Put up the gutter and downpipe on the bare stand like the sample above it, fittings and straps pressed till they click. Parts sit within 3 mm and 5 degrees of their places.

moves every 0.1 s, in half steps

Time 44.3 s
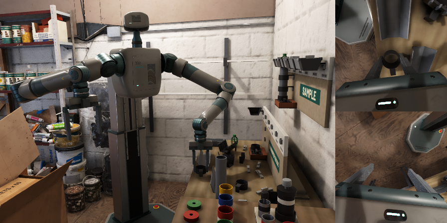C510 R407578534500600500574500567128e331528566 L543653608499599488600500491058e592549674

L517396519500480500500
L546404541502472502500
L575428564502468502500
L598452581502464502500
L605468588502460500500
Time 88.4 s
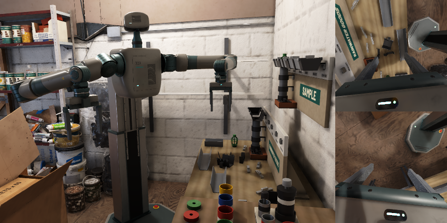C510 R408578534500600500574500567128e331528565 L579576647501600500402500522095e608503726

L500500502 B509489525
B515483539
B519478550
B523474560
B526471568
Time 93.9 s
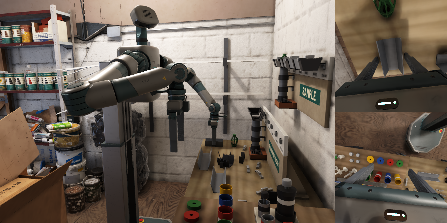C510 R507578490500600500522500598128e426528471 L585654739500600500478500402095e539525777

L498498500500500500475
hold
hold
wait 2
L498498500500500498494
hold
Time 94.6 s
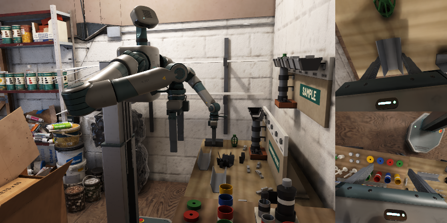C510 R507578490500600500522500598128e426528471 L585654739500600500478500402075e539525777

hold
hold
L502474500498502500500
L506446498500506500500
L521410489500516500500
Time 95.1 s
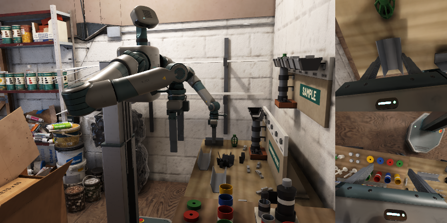C510 R507578490500600500522500598128e426528471 L585650739501600500477500403075e537523778

L533390480500526502500
L547382475500538502500
L554384473500544500500
L556384471500550500500
L558382469500556500500
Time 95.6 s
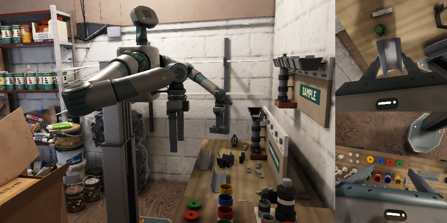C510 R507578490500600500522500598128e426528471 L595625734500600500450500413075e537515780

L560380467500562500500e531466486
L562380467500566500500
L562378467500568500500
L562378467500568500500
L564378465500568500500
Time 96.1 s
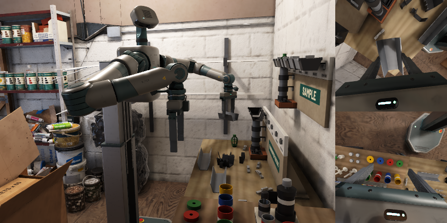C510 R507578490500600500522500598128e426528471 L610598726500600500414500449075e544508776

L568382468500568500500
L572394466500564500500
L578408466500558500500
L590430465502552500500e574476436
L602450466502548498500e578476422
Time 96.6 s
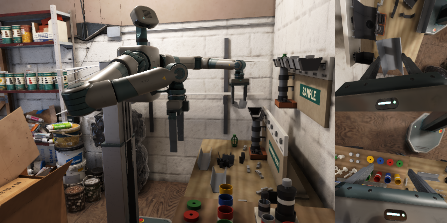C510 R507578490500600500522500598128e426528471 L627575719500600499400500495075e557503766

L610480466500544498500
L612504468500538498500
L594520475500526498500
L571524484502516498500
L538518494
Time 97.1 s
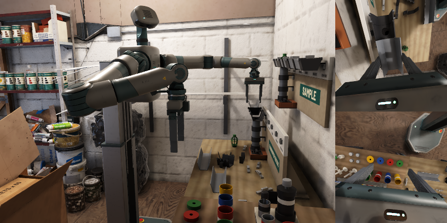C510 R507578490500600500522500598128e426528472 L650575712499600500402499521075e573502748

hold
L500500502
hold
hold
hold
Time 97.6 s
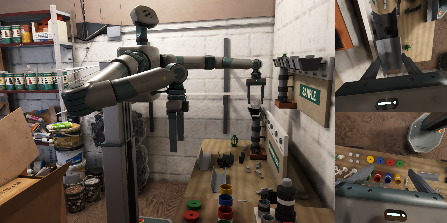C510 R507578490500600500522500598128e426528472 L652576711500600500402500522075e574503746

hold
hold
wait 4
L498496502
hold
hold
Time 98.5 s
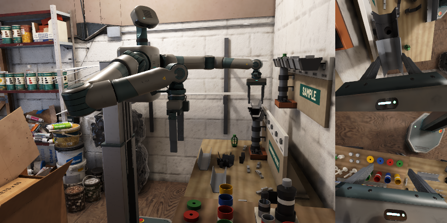C510 R507578490500600500522500598128e426528472 L652576711500600500402500522075e574503746

L498506500500500498500
L498516498
L498528500
L498536500
L498542504
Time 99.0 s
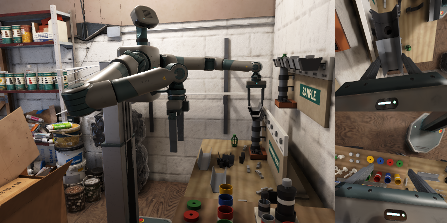C510 R507578490500600500522500598128e426528472 L652582711500600500402500522075e574505745

L498540506
L500534506
L498526504
L498520502
L498518500
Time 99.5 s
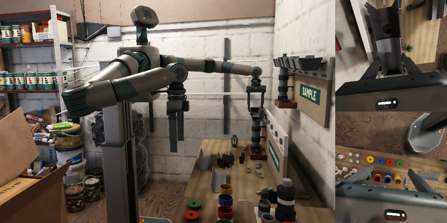C510 R507578490500600500522500598128e426528472 L652589712500600500402500522075e574509745

L498520500
L498518500
L498510502
hold
L498502502
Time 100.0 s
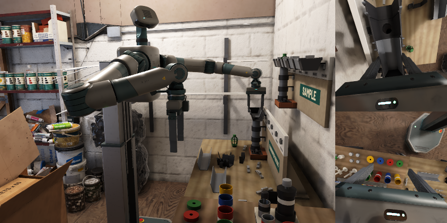C510 R507578490500600500522500598128e426528472 L652592712500600500402500522075e574510744

hold
hold
L498500502
L498498502500500500513
hold
L498496502
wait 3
L498494500
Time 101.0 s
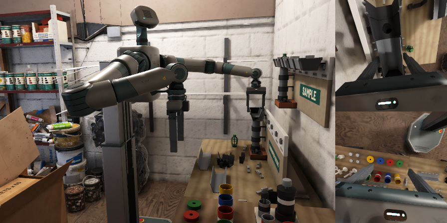C510 R507578490500600500522500598128e426528472 L652591712500600500402500522088e574510745

L498476500
L496456498
L491446483
L484450463
L479464437
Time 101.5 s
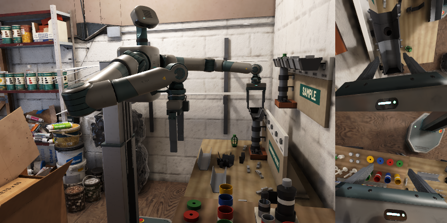C510 R507578490500600500522500598128e426528472 L651583709501600500402500522088e574506745

L475480416
L471492406
L469496404498500500466e518496471
L469500404e522496463
L469502406
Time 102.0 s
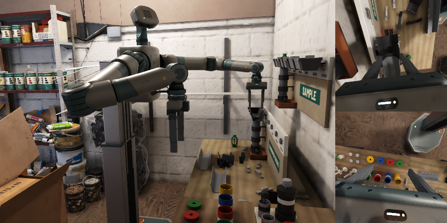C510 R507578490500600500522500598128e426528472 L645581689501600500402501522054e577505740

L471504408
L471506412
L473504412500504500500
L471506410500512500500
L471508408498526498500
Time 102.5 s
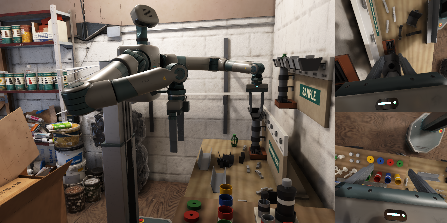C510 R507578490500600500522500598128e426528472 L639582668501600500403501524054e582506731

L469514402498540496500
L471524402498552494500
L473538404498560494500
L477556415498570492500
L480574423499578490500e513534451
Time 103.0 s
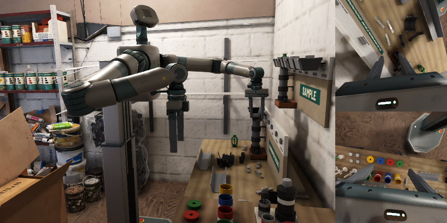C510 R507578490500600500522500598128e426528472 L633589646505600498421505561054e586510719

L483594437501586488500
L489606453503590488500
L496620470503594486500
L499628486505596486500
L502634494507594484500
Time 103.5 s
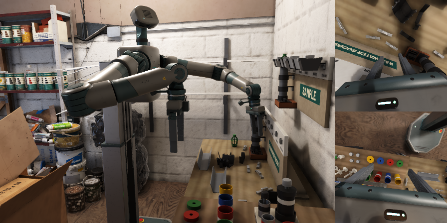C510 R507578490500600500522500598128e426528472 L631614635512599495480507598054e586522711

L504634498507590484500
L502634500507578484500
L502626500507566486500
L502604500505544490500
L502576500502526494500
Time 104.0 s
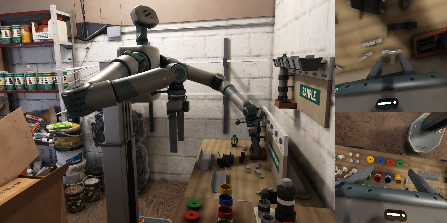C510 R507578490500600500522500598128e426528472 L632644634517598492537501593054e583537705

L502540502
L498516504500504498500
hold
hold
hold
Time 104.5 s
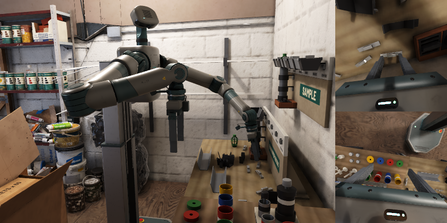C510 R507578490500600500522500598128e426528472 L633649635518598491542500591054e583540704

L504514500
L506530500
L506540500
L506536500500502500500
L504522500
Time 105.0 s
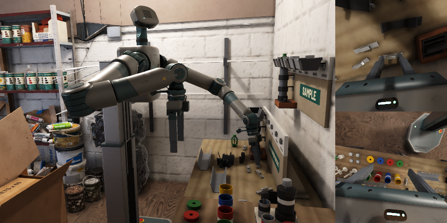C510 R507578490500600500522500598128e426528472 L634655634518598491542500591054e581544701

hold
hold
L498498500500500500473
hold
hold
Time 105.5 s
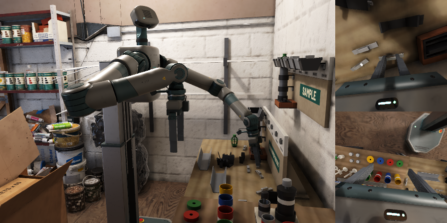C510 R507578490500600500522500598128e426528472 L634657634518598492543500590035e581545699

hold
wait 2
L496472504500498500490
L492442506500494500500
L492404508500484502500
L490380507498472504500
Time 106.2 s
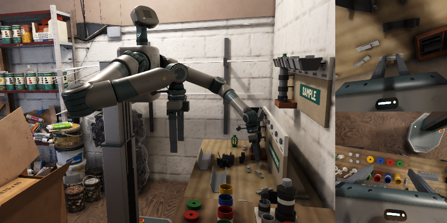C510 R507578490500600500522500598128e426528472 L633648635518598492539500592035e583540703

L492362508498458506500
L494356506500450508500e519418521
L496354506499442510500e520418509
L498354506502438508500
L499354514502432508500
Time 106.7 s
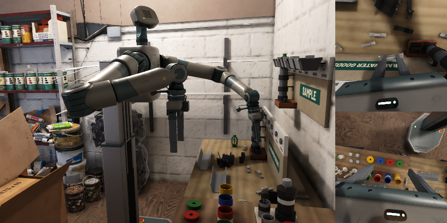C510 R507578490500600500522500598128e426529472 L632620635516599497506502600035e587522710

L501356524502430506500
L508364544502428504500
L512374565502426504500
L519392589502426502500
L522412603504430502500
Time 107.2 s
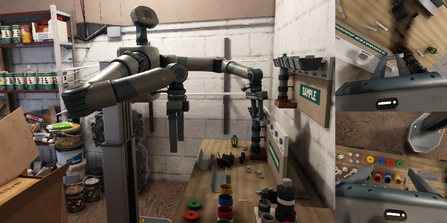C510 R507578490500600500522500598128e426528472 L635588646511599507447500585035e587506716

L526436612504436500500
L528454612504442498500
L528470610504446496500
L526478610506450496500
L528482612506454496500e482486541
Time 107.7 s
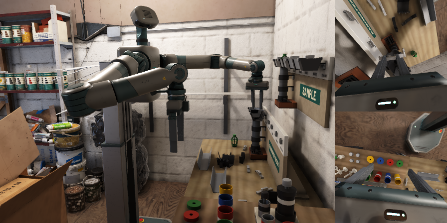C510 R507578490500600500522500598128e426529472 L641577671507599514415499552035e583501728

L528484616504456496500
L530488616504460496500
L528496614504466496500
L523510591504476496500
L514522565502484498500
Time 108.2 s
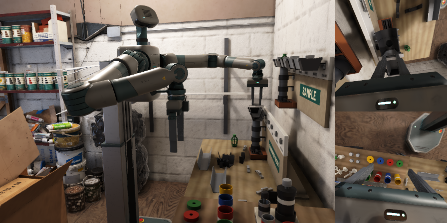C510 R507578490500600500522500598128e426528472 L648576695505598518403500525035e579500737

L506520532
hold
hold
L498498502
hold
